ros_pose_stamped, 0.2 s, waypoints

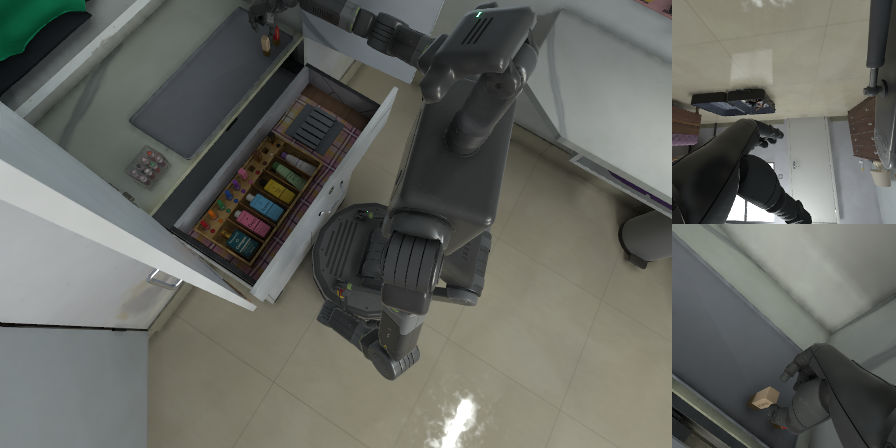R 612 -477 821, 1 -1 -100, 99 -14 1, 20, tips 15 23 124, 15 72 126, 7 44 74, -10 40 66, -21 39 59. L -105 309 617, -92 -21 34, 40 -46 80, 96, tips 15 12 123, 21 -106 124, 4 -106 125, -13 -107 122, -28 -104 102. Base. Camera 159 400 1815, 2 -30 -95, -95 -30 7
right_pose: {position: {x: 0.6119, y: -0.4768, z: 0.8207}, orientation: {x: 0.755, y: 0.655, z: 0.000, w: 0.004}}
right_gripper: {position: 0.0201}
right_thumb: {thumb_x: 0.0150, thumb_y: 0.0227, thumb_z: 0.1245}
right_index: {index_x: 0.0152, index_y: 0.0717, index_z: 0.1257}
right_middle: {middle_x: 0.0067, middle_y: 0.0439, middle_z: 0.0742}
right_ring: {ring_x: -0.0097, ring_y: 0.0402, ring_z: 0.0658}
right_little: {little_x: -0.0211, little_y: 0.0394, little_z: 0.0593}
left_pose: {position: {x: -0.1050, y: 0.3095, z: 0.6167}, orientation: {x: 0.533, y: -0.218, z: -0.666, w: 0.474}}
left_gripper: {position: 0.0960}
left_thumb: {thumb_x: 0.0151, thumb_y: 0.0120, thumb_z: 0.1231}
left_index: {index_x: 0.0211, index_y: -0.1057, index_z: 0.1242}
left_middle: {middle_x: 0.0040, middle_y: -0.1062, middle_z: 0.1253}
left_ring: {ring_x: -0.0125, ring_y: -0.1069, ring_z: 0.1216}
left_little: {little_x: -0.0281, little_y: -0.1044, little_z: 0.1022}
base: {forward: 0.0000, left: 0.0000, turn_left: 0.000}

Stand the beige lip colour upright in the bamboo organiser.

right_pose: {position: {x: 0.6125, y: -0.4769, z: 0.8200}, orientation: {x: 0.755, y: 0.655, z: 0.000, w: 0.004}}
right_gripper: {position: 0.0168}
right_thumb: {thumb_x: 0.0150, thumb_y: 0.0257, thumb_z: 0.1245}
right_index: {index_x: 0.0152, index_y: 0.0677, index_z: 0.1257}
right_middle: {middle_x: 0.0066, middle_y: 0.0437, middle_z: 0.0739}
right_ring: {ring_x: -0.0097, ring_y: 0.0402, ring_z: 0.0653}
right_little: {little_x: -0.0208, little_y: 0.0394, little_z: 0.0595}
left_pose: {position: {x: -0.1050, y: 0.3094, z: 0.6168}, orientation: {x: 0.533, y: -0.219, z: -0.666, w: 0.474}}
